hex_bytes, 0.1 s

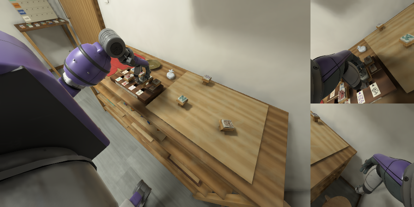R 571 278 15, 0 100 0, 52 0 86, 46, tips 15 16 124, 23 77 125, 6 77 125, -10 40 66. L -64 332 440, 0 100 -2, -65 -2 -76, 37, tips 15 -20 124, 23 -71 126, 6 -71 125, -10 -42 56. Base. Head 41 50. Camera 1229, 0 77 64, 100 0 0

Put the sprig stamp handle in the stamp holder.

8008008008008008008348008008008008008008008008008008008007FA7FF810800800800C4E800800800800800800800800800800800800800800800800800
